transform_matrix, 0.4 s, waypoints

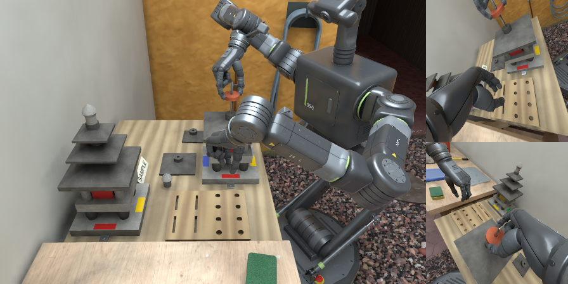R 407 -70 277, -3 35 -94, 100 7 0, 28, tips 16 17 124, 15 76 125, 6 45 62, -10 42 56, -22 42 51. L 535 149 197, 0 0 -100, -1 100 0, 20, tips 15 -29 125, 23 -64 125, 7 -64 125, -10 -40 66, -21 -39 59. Base. Camera 857 695 700, -37 -74 -56, -89 45 0
right matrix: -0.061 0.998 -0.025 0.407 0.936 0.067 0.345 -0.070 0.346 -0.003 -0.938 0.277; gripper: 0.028; thumb: 0.016 0.017 0.124; index: 0.015 0.076 0.125; middle: 0.006 0.045 0.062; ring: -0.010 0.042 0.056; little: -0.022 0.042 0.051
left matrix: -1.000 -0.015 0.001 0.535 -0.015 1.000 -0.003 0.149 -0.001 -0.003 -1.000 0.197; gripper: 0.020; thumb: 0.015 -0.029 0.125; index: 0.023 -0.064 0.125; middle: 0.007 -0.064 0.125; ring: -0.010 -0.040 0.066; little: -0.021 -0.039 0.059
base: 0.000 0.000 0.000

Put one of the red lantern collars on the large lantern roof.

right matrix: -0.062 0.998 -0.025 0.407 0.936 0.066 0.346 -0.070 0.347 -0.002 -0.938 0.227; gripper: 0.013; thumb: 0.016 0.032 0.122; index: 0.016 0.062 0.123; ring: -0.011 0.042 0.057; little: -0.021 0.042 0.051
left matrix: -1.000 -0.015 0.002 0.535 -0.015 1.000 -0.002 0.149 -0.001 -0.002 -1.000 0.197; thumb: 0.015 -0.029 0.124; middle: 0.007 -0.064 0.126
